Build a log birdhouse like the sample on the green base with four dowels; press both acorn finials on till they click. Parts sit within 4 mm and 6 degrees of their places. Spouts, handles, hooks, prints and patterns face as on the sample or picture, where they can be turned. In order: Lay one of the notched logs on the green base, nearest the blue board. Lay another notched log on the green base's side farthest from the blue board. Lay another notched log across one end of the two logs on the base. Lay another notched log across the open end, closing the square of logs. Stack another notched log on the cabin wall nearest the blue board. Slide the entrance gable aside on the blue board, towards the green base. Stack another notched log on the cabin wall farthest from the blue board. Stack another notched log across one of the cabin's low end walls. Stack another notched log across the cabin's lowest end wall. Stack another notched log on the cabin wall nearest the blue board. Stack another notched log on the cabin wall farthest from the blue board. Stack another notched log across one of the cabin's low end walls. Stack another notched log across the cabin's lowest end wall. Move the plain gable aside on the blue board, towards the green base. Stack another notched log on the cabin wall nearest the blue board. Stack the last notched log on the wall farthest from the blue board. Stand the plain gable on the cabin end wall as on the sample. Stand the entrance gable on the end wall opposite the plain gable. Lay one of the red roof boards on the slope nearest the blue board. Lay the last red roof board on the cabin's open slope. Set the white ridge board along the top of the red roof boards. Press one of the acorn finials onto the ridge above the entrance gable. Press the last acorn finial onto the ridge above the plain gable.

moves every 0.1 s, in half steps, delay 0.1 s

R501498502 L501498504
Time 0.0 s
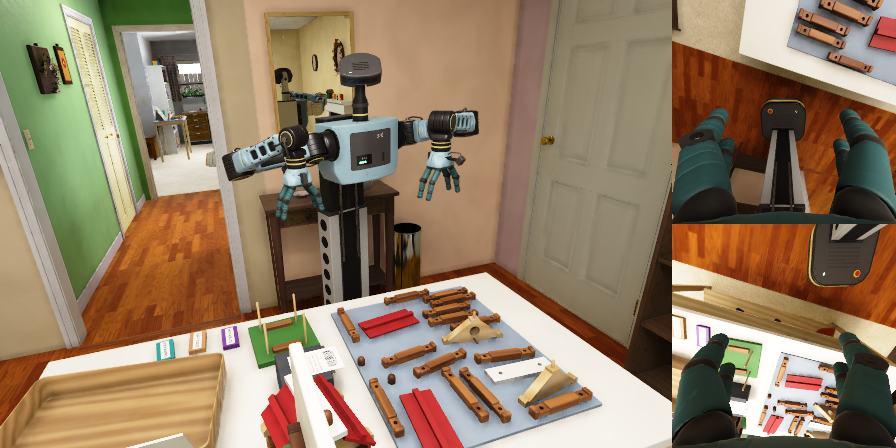C521 R467598537500600500584500554111t519434631i519566631m481566631r481434631e412570583 L578595557500600500416500445112t519566631i519434631m481434631r481566631e617551622

hold
R501496502e502508494 Le496506499
Re505518491 Le494512498
Re506526487 L499498502e492518498
Re506530485 Le490522497
R499500504e506526487 Le490524497
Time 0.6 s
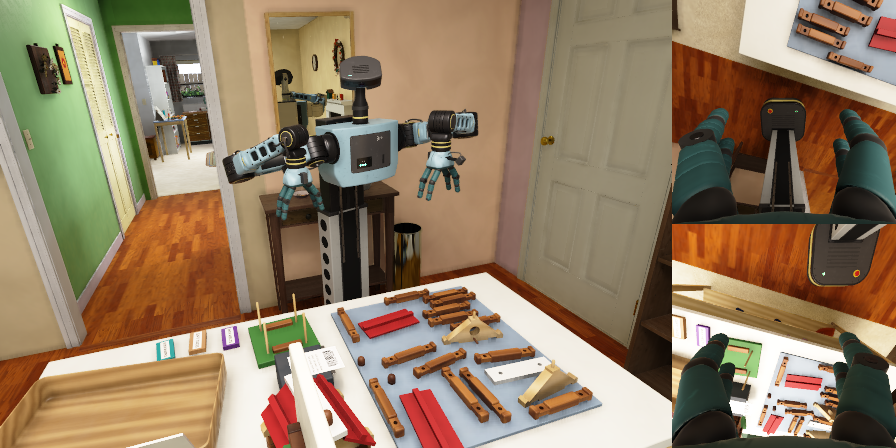C521 R467598537500600500584500555111t519434631i519566631m481566631r481434631e413574581 L578595557500600500416500445112t519566631i519434631m481434631r481566631e616553622

Re503518490 L501500502e492522498
Re502508494 Le494514498
hold
hold
hold
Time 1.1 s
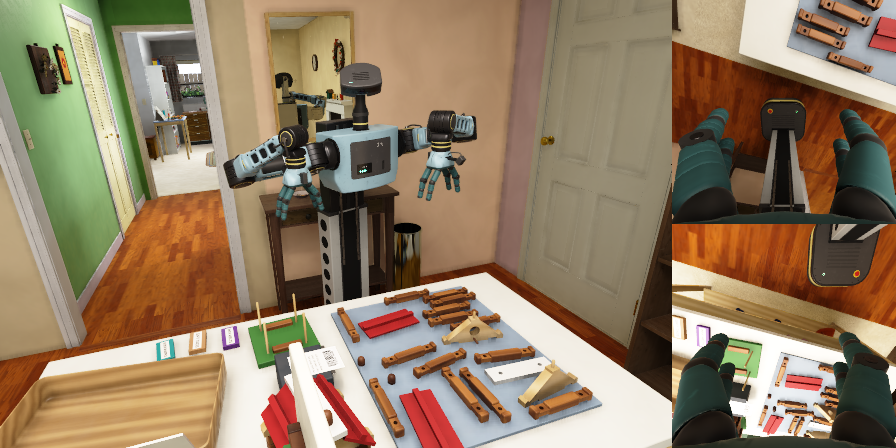C521 R467598537500600500584500555111t519434631i519566631m481566631r481434631e413576580 L578595557500600500416500445112t519566631i519434631m481434631r481566631e615556622

hold
Rt500503500i500497500m500497500r500503500 L511500511t500497500i500504500m500504500r500496500
R501500502498500499500t500512500i500488500m500488500r500512500 L527500522t500488500i500512500m500512500r500488500
L555500542t500488500i500512500m500512500r500488500
Rt500511500i500489500m500489500r500511500 L583500560t500489500i500511500m500511500r500489500
Rt500511499i500490499m500490499r500510499 L607500578t500489500i500511500m500511500r500489500
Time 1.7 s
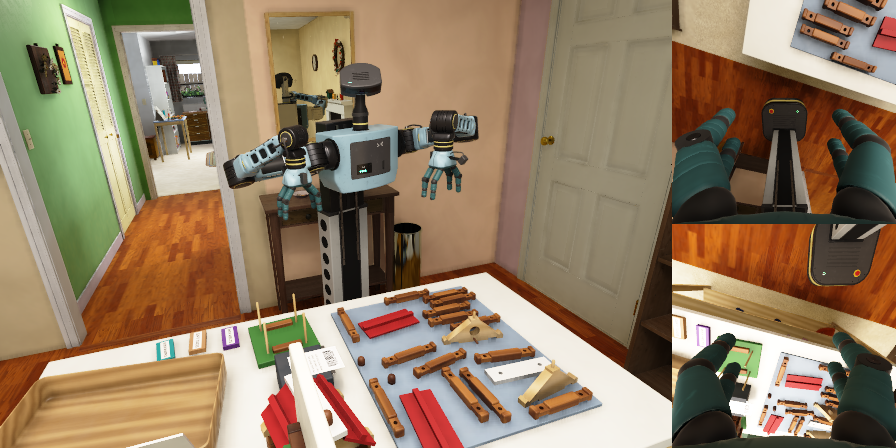C521 R467598537500600500584500555091t519446631i519554632m481554632r481446632e413576580 L585595561500600500416500445092t519553631i519446631m481446631r481554631e622556627

Rt500511500i500489500m500489500r500511500 L623498588t500489500i500511500m500511500r500489500
Rt500511500i500489500m500489500r500511500 L629498594t500489500i500511500m500511500r500489500
Rt500512500i500488500m500488500r500512500 L631498597t500489500i500511500m500511500r500489500
Rt500512500i500489500m500489500r500511500 L633500597t500489500i500511500m500511500r500489500
Rt500512500i500489500m500489500r500511500 L633500597t500489500i500511500m500511500r500489500
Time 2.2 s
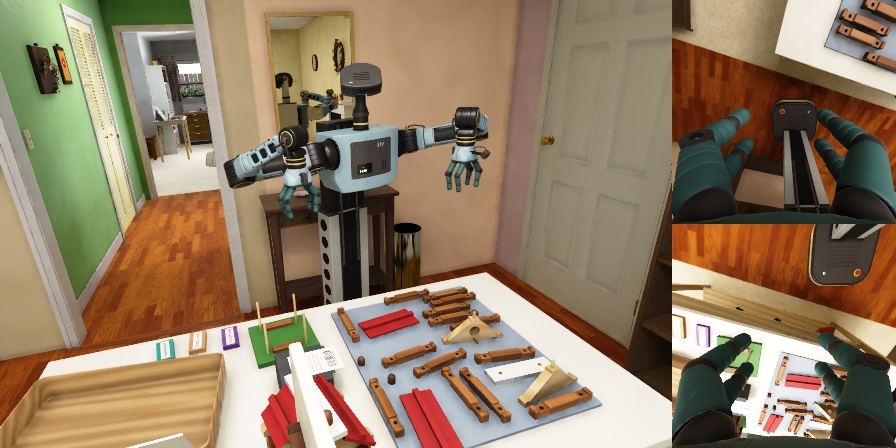C521 R467598537500600500584500555061t519462631i519540631m481540631r481460631e413576580 L608595577500600499416499445062t519538631i519460632m481460632r481540631e636560648

Rt500512500i500488500m500488500r500512500 L629500594t500488500i500512500m500512500r500488500
Rt500511500i500488500m500488500r500512500 L624500591t500488500i500512500m500512500r500488500
Rt500505500i500489500m500489500r500511500 L609500578t500494500i500511500m500511500r500489500
Rt500503500i500494500m500494500r500506500 L591500567501500498500t500496499i500506499m500506499r500494499
Rt500503499i500496499m500496499r500504499 L565500549t500496499i500505499m500504499r500496499
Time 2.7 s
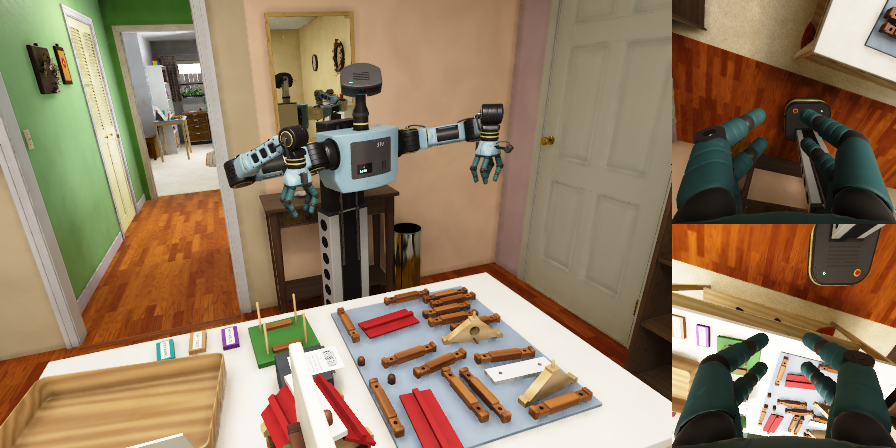C521 R467598537500600500584500555031t519477631i519524631m481524631r481476631e413576580 L632595594499600500416499445031t519523631i519476632m481476632r481524632e642563668

Rt500508498i500490497m500490497r500510497 L544500535t500499500i500502500
Rt500501500i500499500m500499500r500501500 Li500501500m500501500r500499500
L512498510
Rt500496501
hold
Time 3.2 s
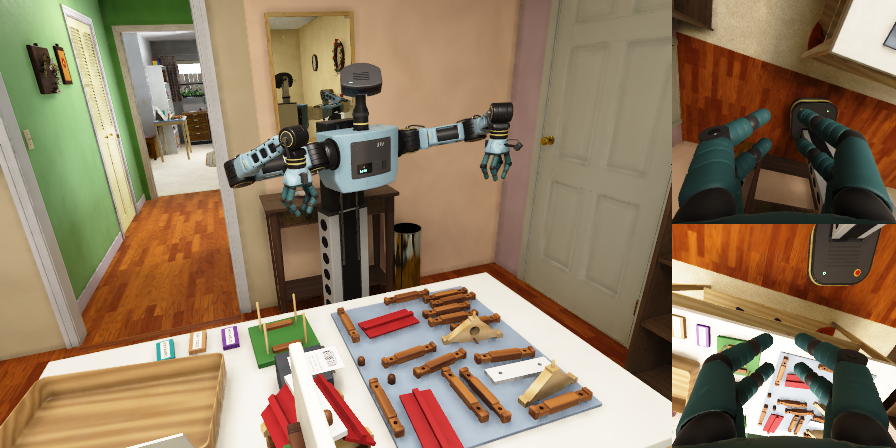C521 R467598537500600500584500555024t519480631i519520631m481520631r481480631e413576580 L640595599500600500416500445027t519522631i519478631m481478631r481522631e642564672

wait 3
R499498504
L499500504
R498498506
hold
R499498504 L499498504
hold
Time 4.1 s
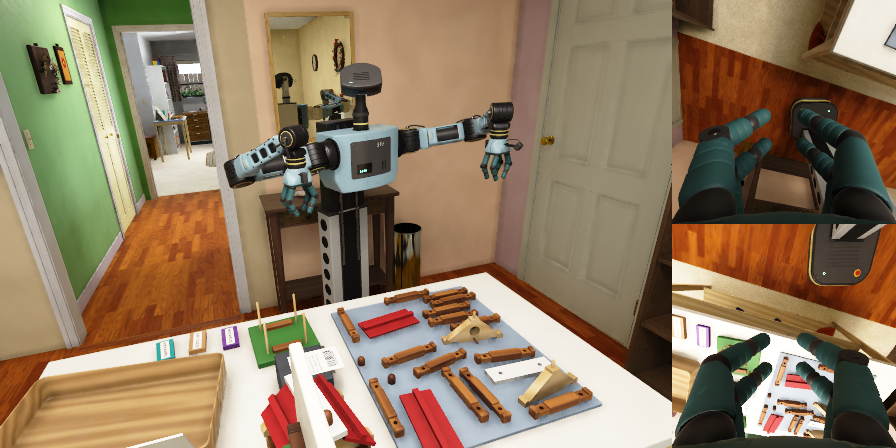C521 R467598537500600500584500555027t519478631i519521631m481521631r481479631e413576580 L640595599500600500416500445027t519522631i519478631m481478631r481522631e642564672

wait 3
R499500502
R498504499503500497500
R497508497504500495500
R497514495505500491500e499516504
R498520491506500487500e501526502 Le498496499
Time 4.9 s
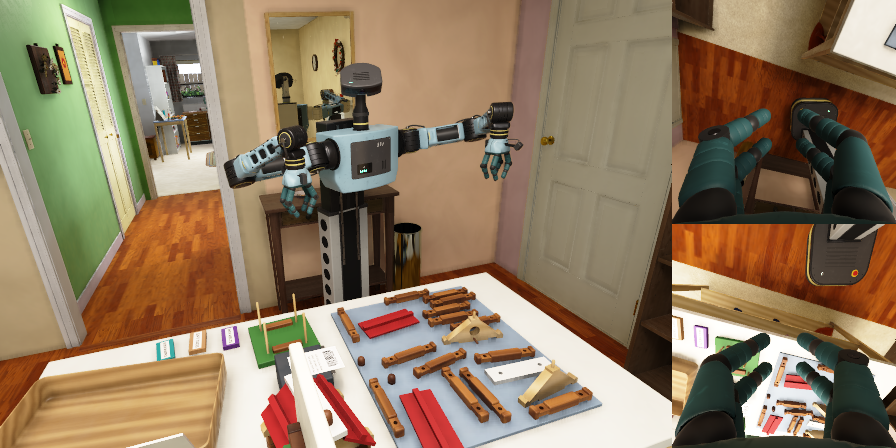C521 R467599537503600501584497555027t519478631i519521631m481521631r481479631e413577581 L640595599500600500416500445027t519522631i519478631m481478631r481522631e642564672

R499524489507498483500e504534501
R502530486509498482500e504538501
R506538485510496478500e506544502
R514546485511494474500e511548497
R525550484512490470500e517556492
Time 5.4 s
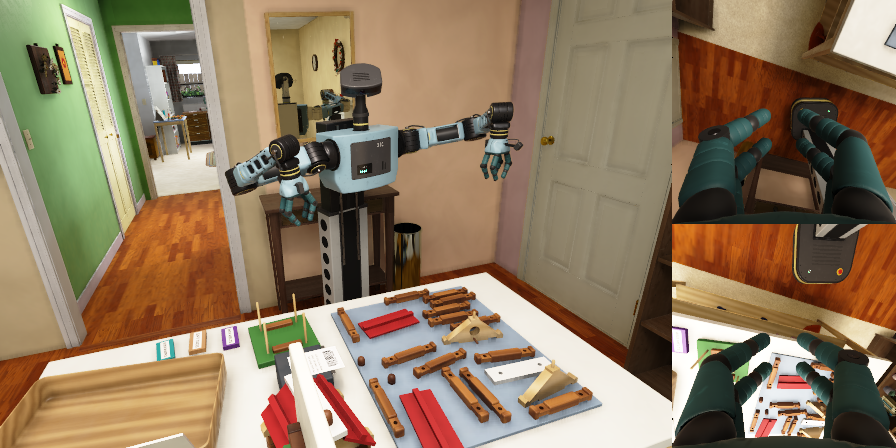C521 R468607534518598509581480556027t519478631i519521631m481521631r481479631e414585581 L640595599500600500416500445027t519522631i519478631m481478631r481522631e642563672

R538554482513486468500e522560487
R553558482512482466500e531564479
R569560482512478464500e539566473
R588560483510474463500e549566464
R606556484508468465500e558562456
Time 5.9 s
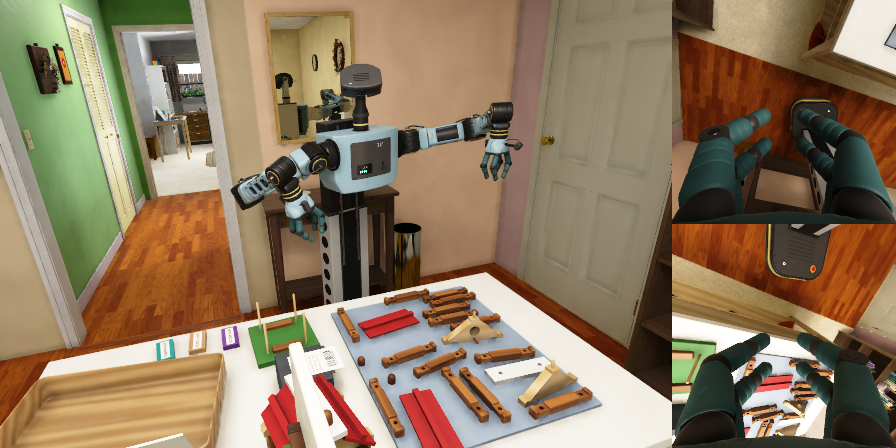C521 R481618530538590522565457563027t519478631i519521631m481521631r481479631e420597577 L640595599500600500416500445027t519522631i519478631m481478631r481522631e642563672

R624550487505464466500e569556447
R637542492503458468500e579546439
R650534498500454471500e587534433
R655524504494450476500e593520428
R657516509489448480500e598504425
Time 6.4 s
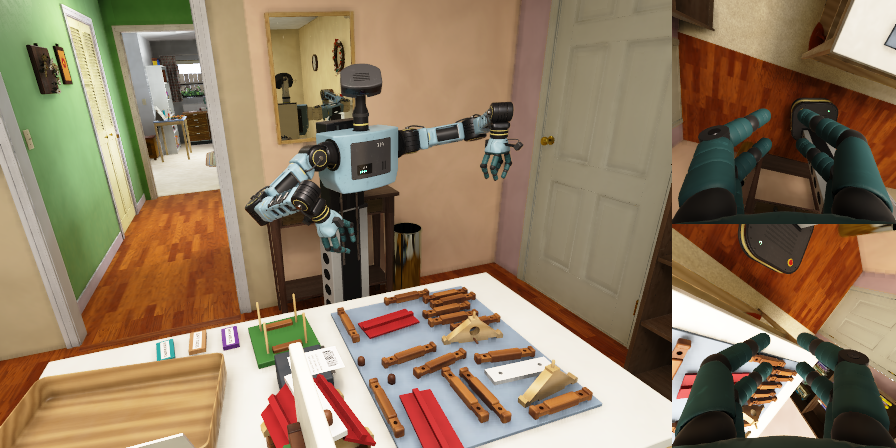C521 R509626528546581537533446577027t519478631i519521631m481521631r481479631e435606565 L640595599500600500416500445027t519522631i519478631m481478631r481522631e642563672

R652508513483446487500e598486425
R643502515479446492500e597470427
R629498513473446499500e596454431
R614494509470450504500e590440438
R597494502467454507500e584428444
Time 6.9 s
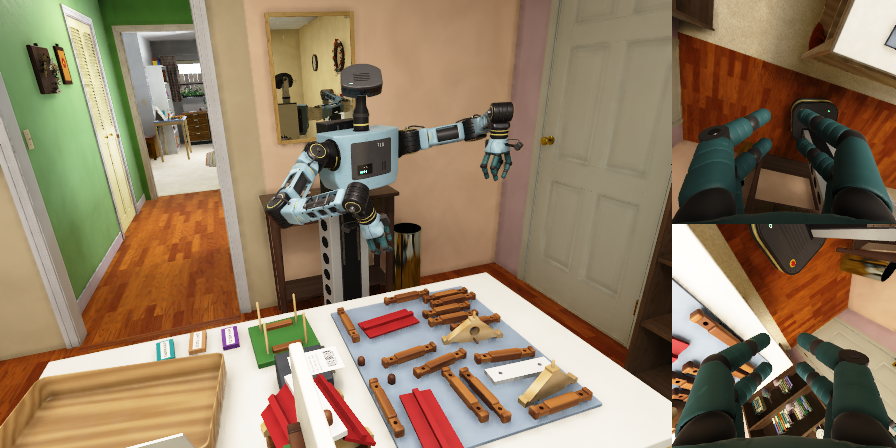C521 R534627530534585541502456590027t519478631i519521631m481521631r481479631e455600550 L640595599500600500416500445027t519522631i519478631m481478631r481522631e642563672

R578492495464458511500e576420453
R559490483463462515500e569416461
R541486472460466518500e558414470
R527484464462472518500e550416479
R516482457462478518500e544422485
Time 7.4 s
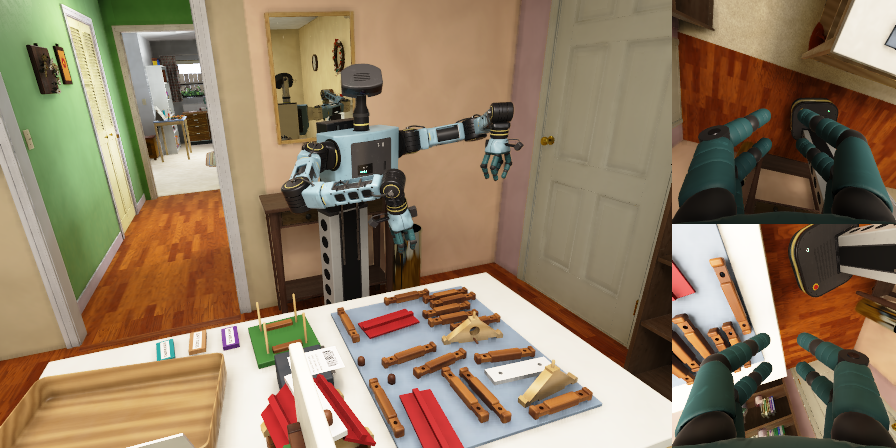C521 R547625526516596525480478596027t519478631i519521631m481521631r481479631e468584542 L640595599500600500416500445027t519522631i519478631m481478631r481522631e642563672

R505478454466482518500e534424491
R498476454469486516500e529432493
R493476457473488515500e525442499
R492478462476492512500e516452500
R492482471481494509500e512464501
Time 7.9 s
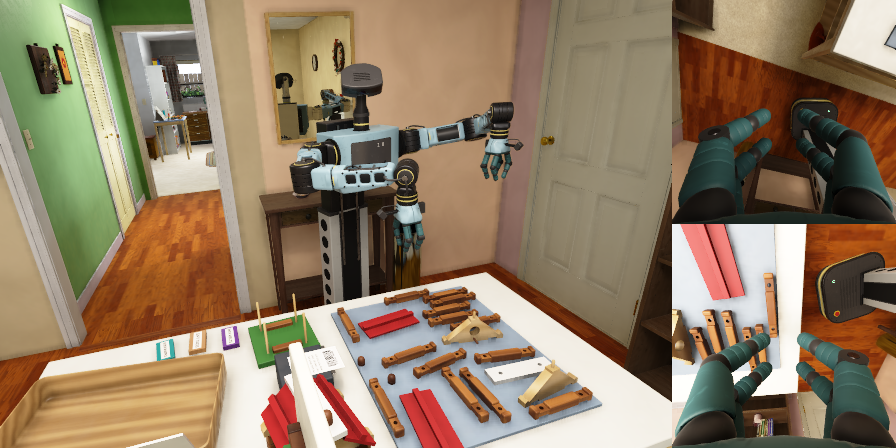C521 R547621517503600506472495596027t519478631i519521631m481521631r481479631e473571541 L640595599500600500416500445027t519522631i519478631m481478631r481522631e642563673

R493486479488498507500e512476501
hold
hold
R498498499
hold
hold
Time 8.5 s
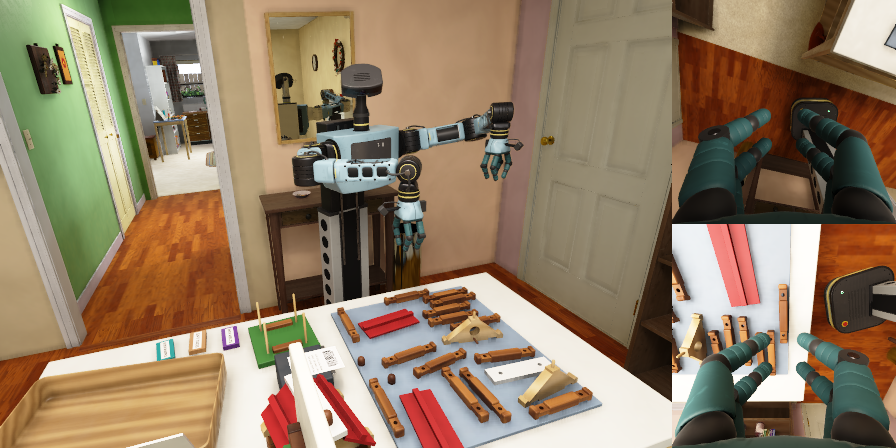C521 R546620514500600500471500596027t519478631i519521631m481521631r481479631e474568541 L640595599500600500416500445027t519522631i519478631m481478631r481522631e642563672

hold
R498512501
R498530501
R498562501
R498590501498498499500
R498614501
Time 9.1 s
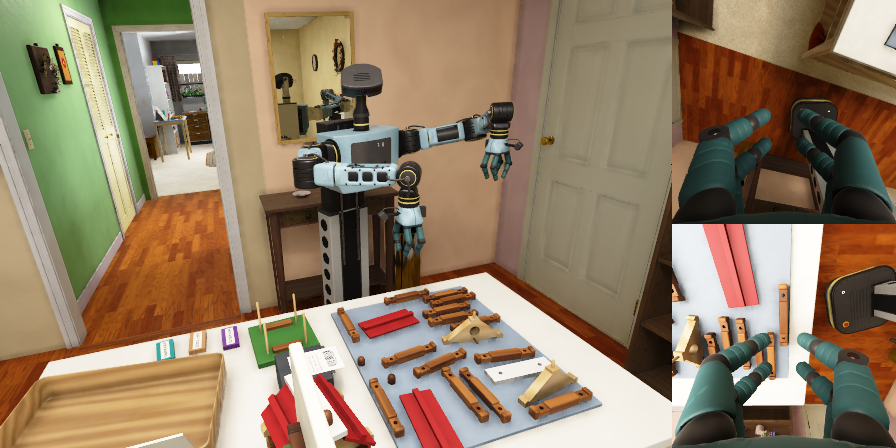C521 R546628513500600500471500596027t519478631i519521631m481521631r481479631e474571541 L640595599500600500416500445027t519522631i519478631m481478631r481522631e642563672

R498624501e510548501
R498616501e510542503
R496600501
R495574503
R497548503
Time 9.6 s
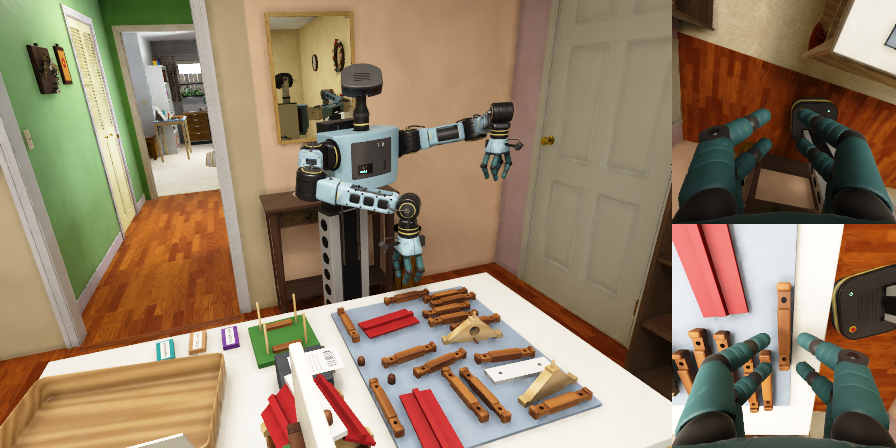C521 R546650513500600500470500595027t519478631i519521631m481521631r481479631e476580541 L640595599500600500416500445027t519522631i519478631m481478631r481522631e642563673

R498526501
hold
hold
hold
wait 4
R498512501
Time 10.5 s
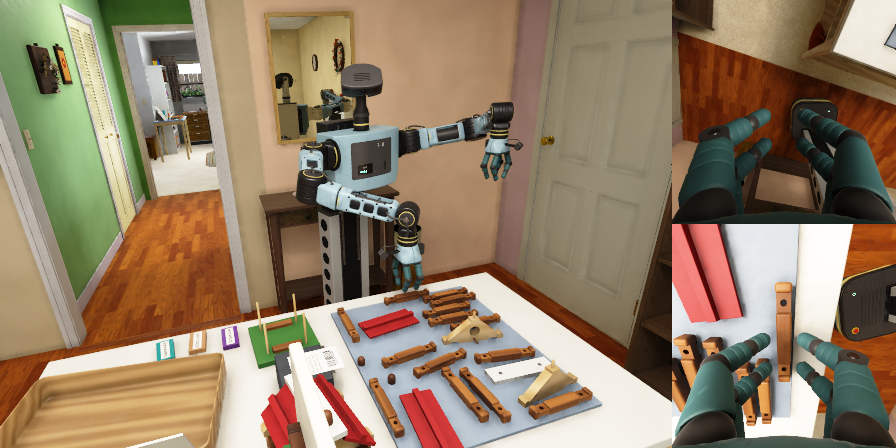C521 R546653513500600500470500595027t519478631i519521631m481521631r481479631e476581542 L640595599500600500416500445027t519522631i519478631m481478631r481522631e642563673

R498526501
R498538501
R496542501
R496540501501500498500
R498532501
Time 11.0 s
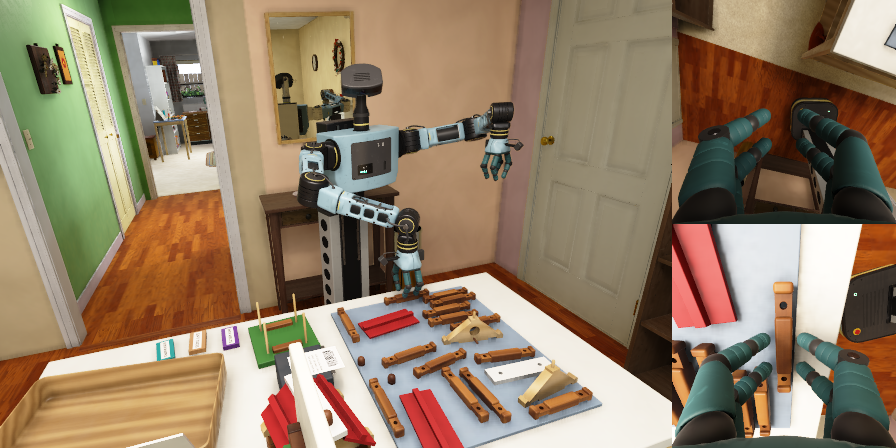C521 R546661513500600500470500595027t519478631i519521631m481521631r481479631e477584542 L640595599500600500416500445027t519522631i519478631m481478631r481522631e642563673

R498520501
R499510502500500500500
hold
hold
R498500501
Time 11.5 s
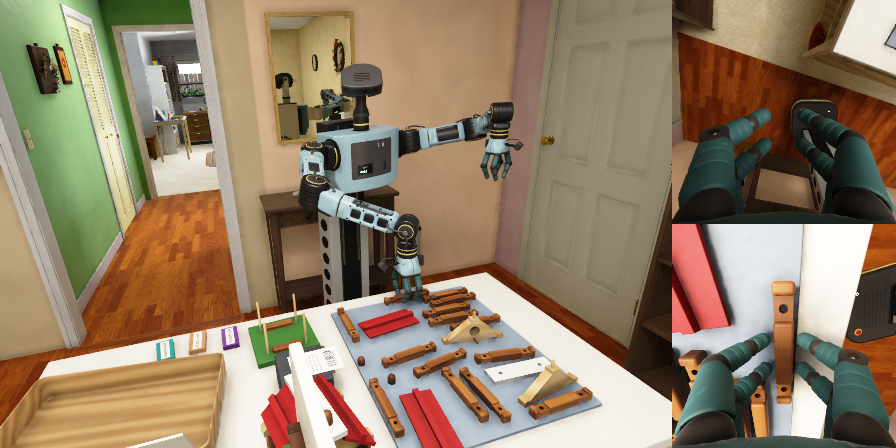C521 R546663513500600500470500595027t519478631i519521631m481521631r481479631e478585542 L640595599500600500416500445027t519522631i519478631m481478631r481522631e642563673

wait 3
R498498501
hold
hold
R498498499t500505500i500495500m500495500r500505500
hold
Rt500505500i500494500m500494500r500506500
Rt500505500i500494500m500494500r500506500
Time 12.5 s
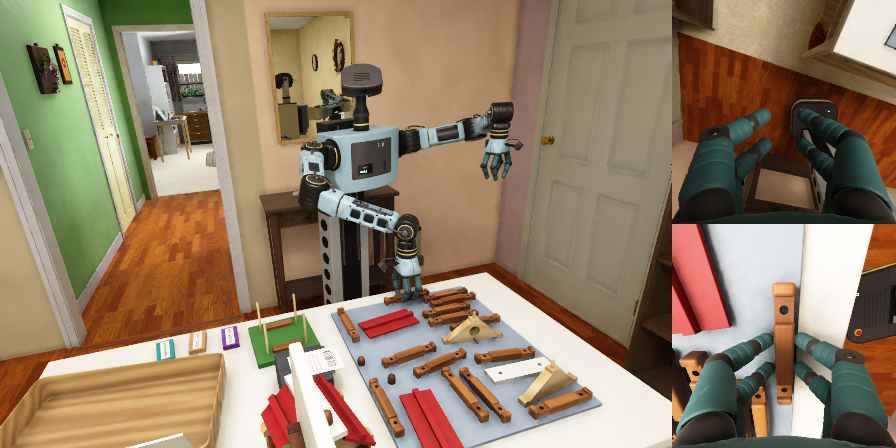C521 R545663513500600500470500595018t519483631i519517632m481517632r481483632e478585542 L640595599500600500416500445027t519522631i519478631m481478631r481522631e642563673

Rt500501499i500498499m500498499r500502499
Rt500513495i500480491m500480491r500520491
Rt500524487i500464477m500464477r500536477
Rt500531480i500455465m500455465r500545465
Rt500530481i500456466m500456466r500544466
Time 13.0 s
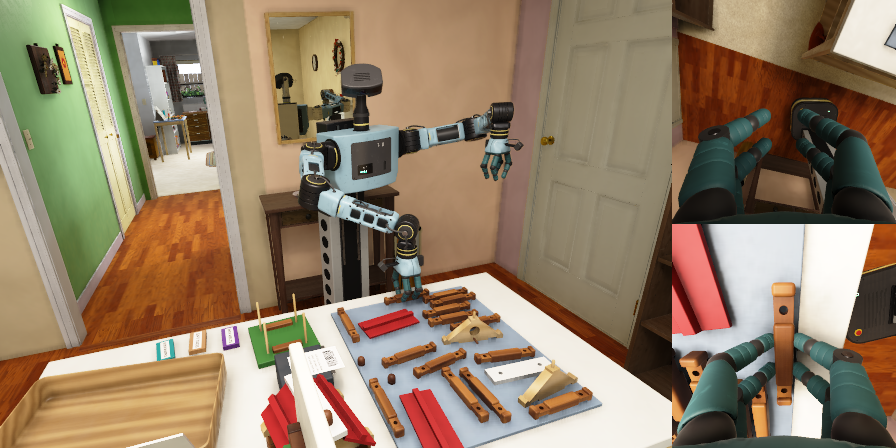C521 R545663513500600500470500595013t519486629i519515631m481515631r481486630e478586542 L640595599500600500416500445027t519522631i519478631m481478631r481522631e642563673

Rt500529482r500543467
R498490501
R498474501
R494444507
R487408515e471456494
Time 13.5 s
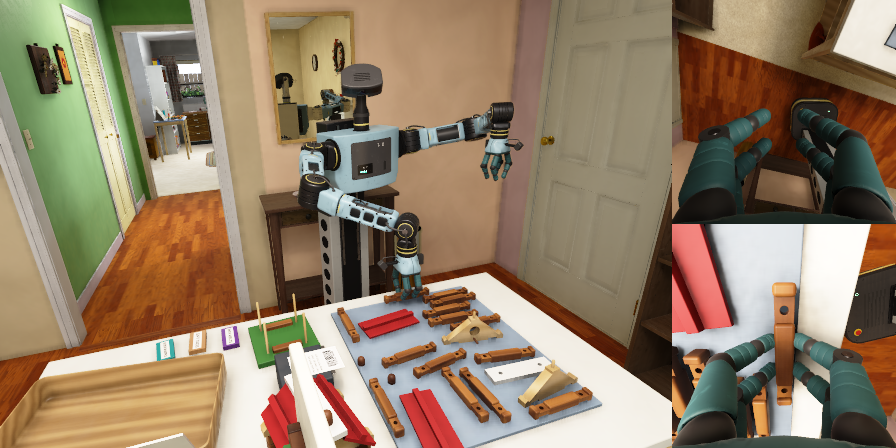C521 R545659513500600500470500595013t519486629i519515631m481515631r481486630e477584542 L640595599500600500416500445027t519522631i519478631m481478631r481522631e642563673

R481388524e467448493
R477384529
R477402529
R481428524
R487454517
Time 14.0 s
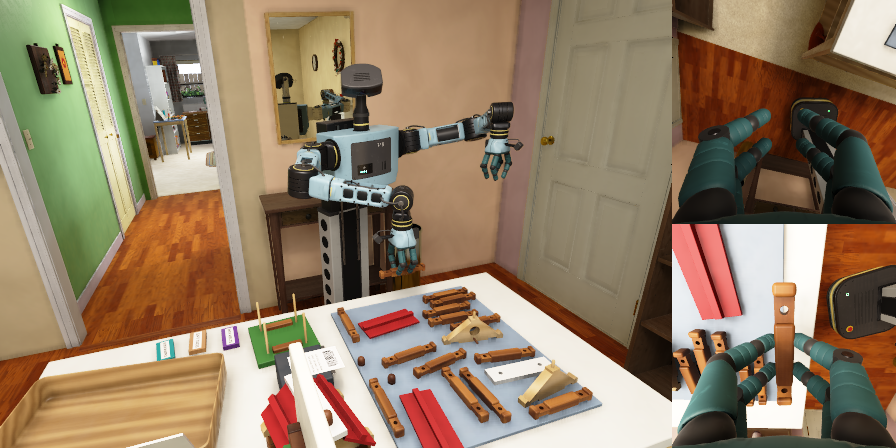C521 R542640518501600499470501595013t519486629i519515631m481515631r481486630e469575541 L640595600500600500416500445027t519522631i519478631m481478631r481522631e642563673

hold
hold
hold
hold
hold
B506500501
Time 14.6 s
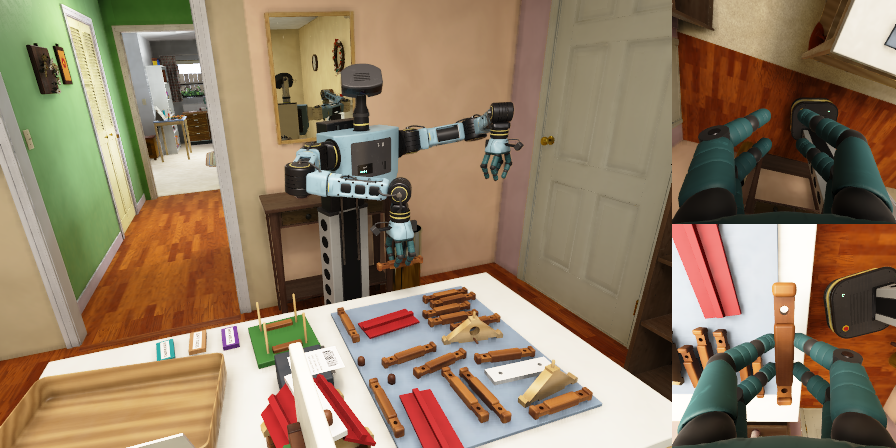C521 R541637519500600500470500595013t519486629i519515631m481515631r481486630e468574541 L640595599500600500416500445027t519522631i519478631m481478631r481522631e642563672

B515499503
B526498505
B535498506
B542498507
Rt500528484 B547497508
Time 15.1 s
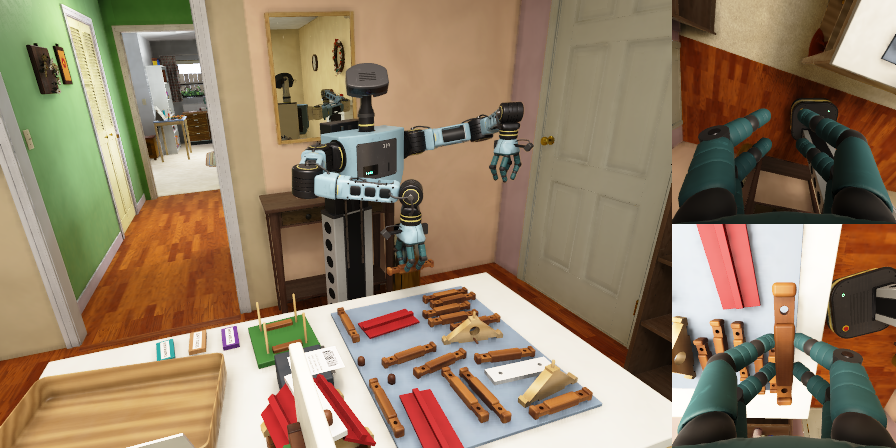C521 R551637507500600500468500595013t519486629i519515631m481515631r481486630e478574528 L648595589500600500417500444027t519522631i519478631m481478631r481522631e649563662

B550497509
B550497509
B547497508
B543497507
B536498506
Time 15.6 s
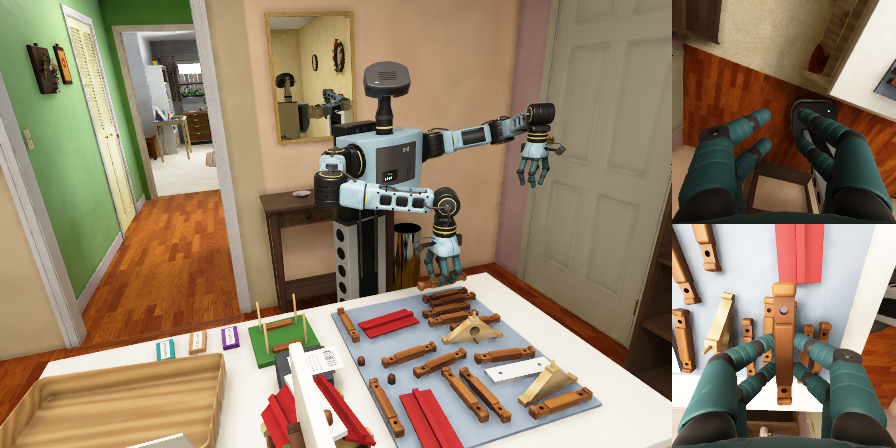C521 R569637485500600500466500594013t519486630i519515631m481515631r481486630e494574504 L664595570500600500419500441027t519522631i519478631m481478631r481522631e662563644

B527499505
B516499503
hold
hold
hold
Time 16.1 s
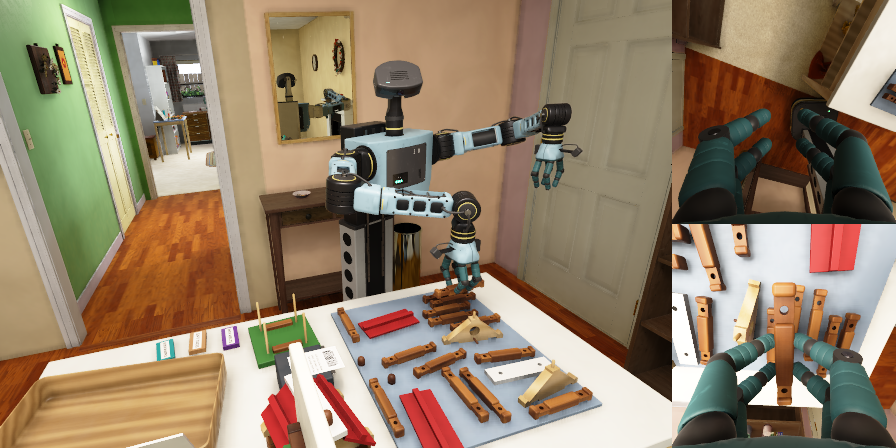C521 R574636480500600500465500594013t519486630i519515631m481515631r481486630e499574497 L668594566500600500420500441027t519522631i519478631m481478631r481522631e666563639

hold
hold
hold
hold
hold
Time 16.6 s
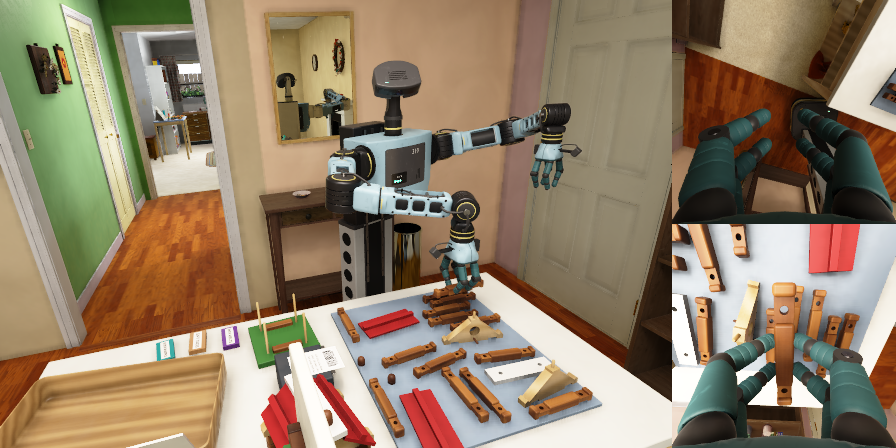C521 R574637479500600500465500594013t519486630i519515631m481515631r481486630e499574497 L668595565500600500420500441027t519522631i519478631m481478631r481522631e666563638

hold
hold
hold
R482500499500506500500
R459498499500516500500
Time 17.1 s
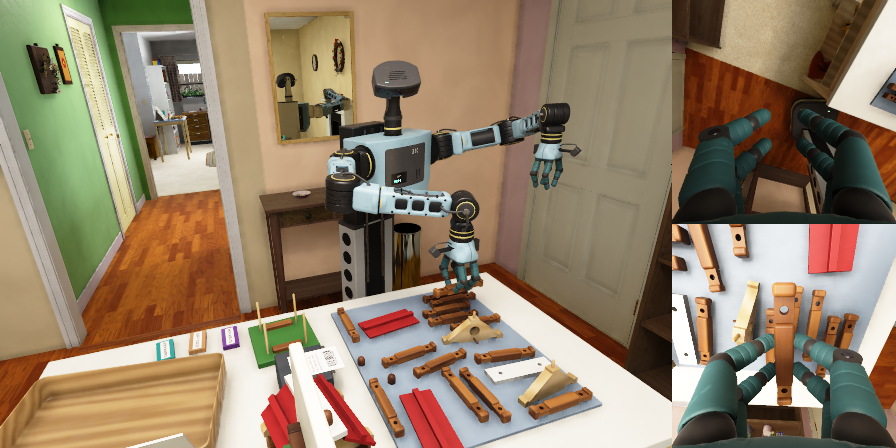C521 R574637479500600500465500594013t519486630i519515631m481515631r481486630e499574497 L668595565500600500420500441027t519522631i519478631m481478631r481522631e666563638

R419496498500532500500
R383496496500546500500
R352496494500558500500
R334498493500566500500
R326498493502570501500
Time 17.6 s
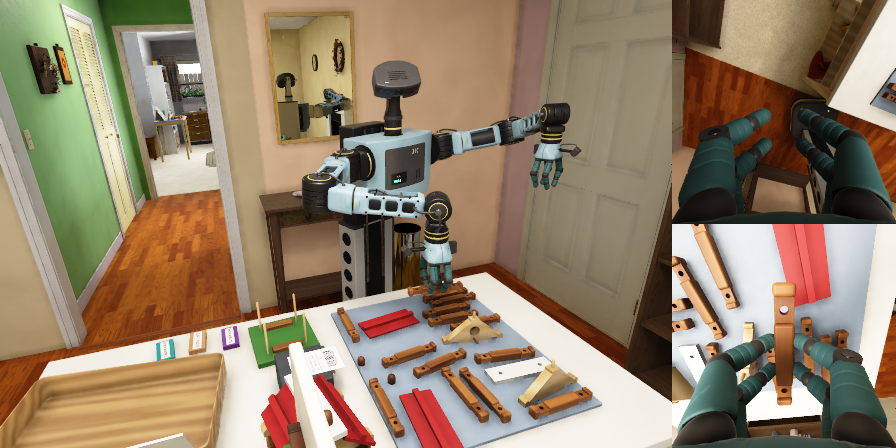C521 R551636478501600499495501600013t519486629i519515631m481515631r481486630e478574502 L668595565500600500420500441027t519522631i519478631m481478631r481522631e666563638

R324498492502572501500
R322496492502572501500i500456465m500456465
R321496494501572502500
R321496494501572502500
R321496494501572502500
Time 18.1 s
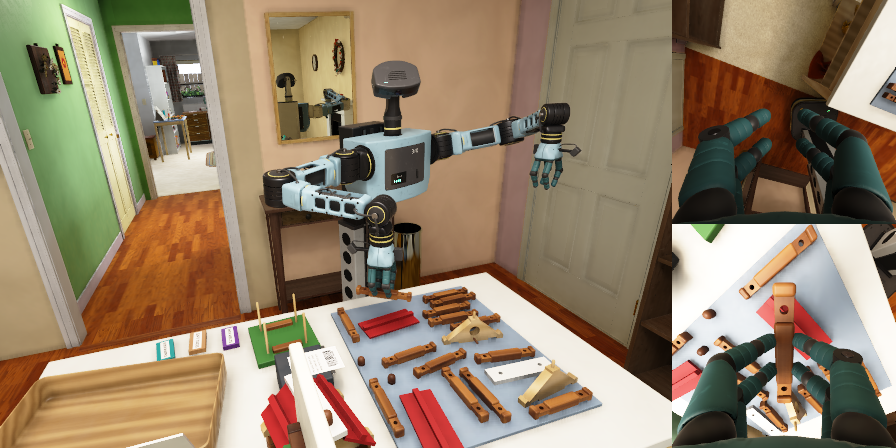C521 R513636476501600500548500588013t519486629i519515631m481515631r481486630e452573519 L668595565500600500420500441027t519522631i519478631m481478631r481522631e666563638

R321496494501572502500e424498601 Le501502498
R321496494501572502500e437502599
R323498494500570500500
R329498494500568500500
R346498494499562502500
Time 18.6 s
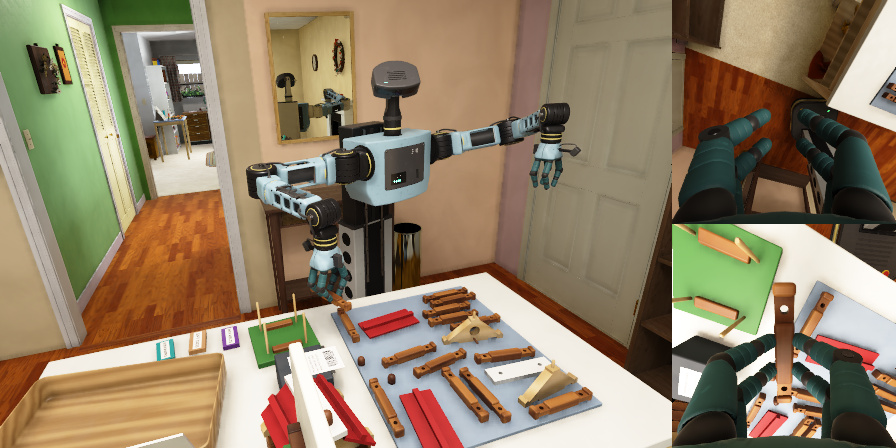C521 R478635474501600500583499556013t519486629i519515631m481515631r481486630e439573539 L668595565500600500420500441027t519522631i519478631m481478631r481522631e666564638

R371498495501552502500
R403498498501540502500
R434498500499528502500
R462498502
hold
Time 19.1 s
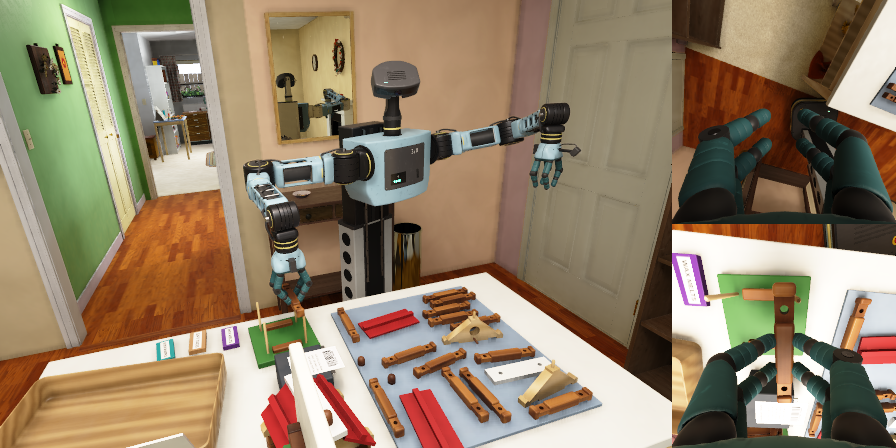C521 R462635474501600500594500535013t519486629i519515631m481515631r481486630e437572546 L668595565500600500420500441027t519522631i519478631m481478631r481522631e666564638

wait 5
R501498502
Rt500527485i500456464
hold
R501498502
hold
hold
hold
hold
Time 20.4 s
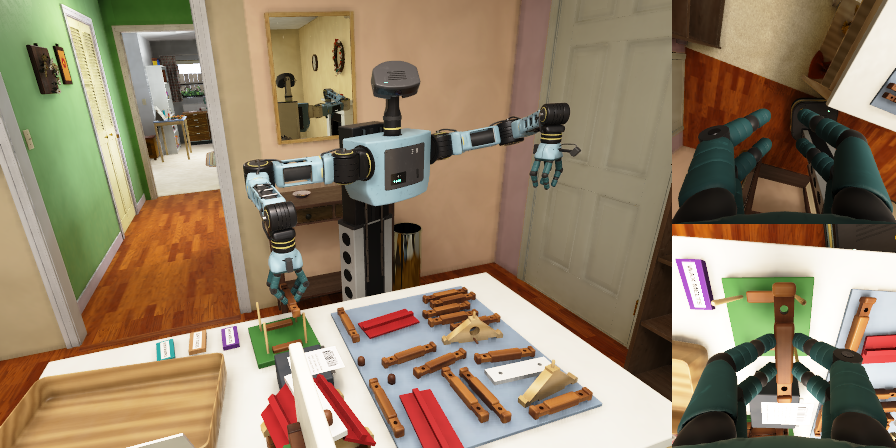C521 R462635474500600499594500535013t519486630i519515631m481515631r481486630e437572546 L668595565500600500420500441027t519522631i519478631m481478631r481522631e666564638

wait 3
R512502508e498506499
R523504515e498506499
R528508518e498504501
R526512518e498500499
R519518514e499500498
R510524507e499500496
